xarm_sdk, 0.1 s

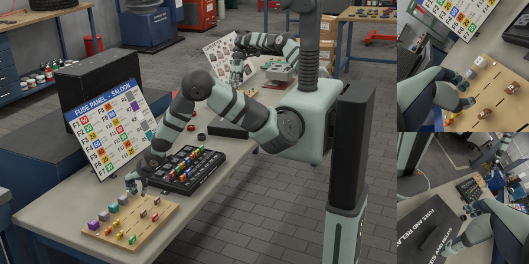R 520 -426 196, 0 0 -100, -14 99 0, 81, tips 13 -10 103, 18 89 104, 3 90 105, -11 90 102. L 511 379 79, 1 1 -100, -100 -2 -1, 20, tips 12 -23 104, 20 -56 105, 6 -55 105, -8 -34 55. Base. Camera -356 1321 920, 48 -75 -44, -86 -51 -6
right.set_servo_cartesian([519.6, -426.1, 195.9, 179.8, -0.1, -172.0])
right.set_gripper_position(850)
right.move_thumb(12.5, -10.3, 103.3)
right.move_index(17.7, 89.0, 104.3)
right.move_middle(3.3, 89.6, 105.3)
right.move_ring(-10.5, 89.9, 102.2)
left.set_servo_cartesian([511.1, 379.3, 78.5, -179.4, 0.6, -88.9])
left.set_gripper_position(215)
left.move_thumb(12.1, -22.6, 104.1)
left.move_index(19.7, -55.8, 105.1)
left.move_middle(5.6, -55.3, 104.9)
left.move_ring(-8.5, -33.9, 55.3)
base.move(0.0, 0.0, 0.0)

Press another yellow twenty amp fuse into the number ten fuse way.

right.set_servo_cartesian([519.4, -426.0, 195.9, 179.8, -0.1, -172.0])
left.set_servo_cartesian([522.7, 433.4, 76.8, -179.5, 0.1, -88.9])
left.set_gripper_position(211)
left.move_middle(5.7, -55.4, 104.9)
left.move_ring(-8.5, -34.0, 54.7)
